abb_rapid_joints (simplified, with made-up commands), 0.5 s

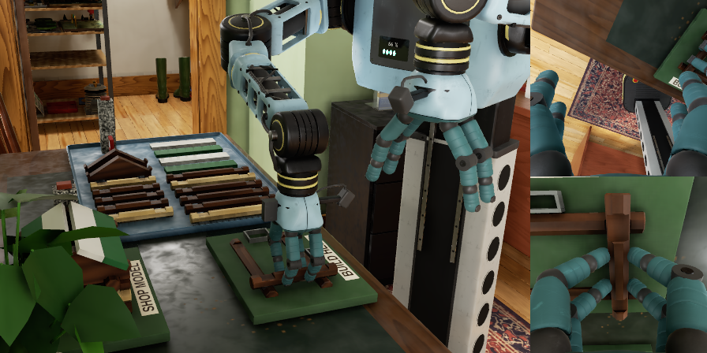R joints 79 1 -101 65 84 -75 3, 490 46 42, 1 1 -100, 46 89 1, 14, tips 19 -15 130, 19 15 130, -19 16 131, -19 -14 131. L joints 101 52 -91 92 -83 97 -50, 508 264 254, 0 0 -100, 0 -100 0, 112, tips 19 66 131, 19 -66 131, -19 -66 131, -19 66 131. Torso joints 694. Base. Camera 1165 617 527, -68 -64 -35, -69 72 1
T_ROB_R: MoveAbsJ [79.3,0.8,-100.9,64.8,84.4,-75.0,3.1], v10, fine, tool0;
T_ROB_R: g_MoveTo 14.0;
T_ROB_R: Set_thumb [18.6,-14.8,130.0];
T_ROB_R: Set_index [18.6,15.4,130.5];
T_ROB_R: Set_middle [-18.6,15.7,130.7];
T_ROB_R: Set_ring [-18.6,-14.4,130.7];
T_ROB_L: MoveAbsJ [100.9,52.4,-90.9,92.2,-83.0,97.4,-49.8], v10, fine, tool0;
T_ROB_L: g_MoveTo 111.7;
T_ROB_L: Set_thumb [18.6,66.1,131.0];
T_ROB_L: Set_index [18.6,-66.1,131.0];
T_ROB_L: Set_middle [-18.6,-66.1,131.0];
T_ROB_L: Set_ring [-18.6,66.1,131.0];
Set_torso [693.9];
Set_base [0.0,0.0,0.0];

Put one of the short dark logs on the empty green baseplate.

T_ROB_R: MoveAbsJ [78.6,0.4,-101.1,63.9,84.1,-74.5,2.7], v20, fine, tool0;
T_ROB_R: g_MoveTo 19.0;
T_ROB_R: Set_thumb [18.6,-18.3,130.0];
T_ROB_R: Set_index [18.6,18.6,130.5];
T_ROB_R: Set_middle [-18.6,19.0,130.7];
T_ROB_R: Set_ring [-18.6,-18.0,130.8];
T_ROB_L: MoveAbsJ [100.9,52.4,-90.9,92.1,-83.0,97.4,-49.8], v10, fine, tool0;
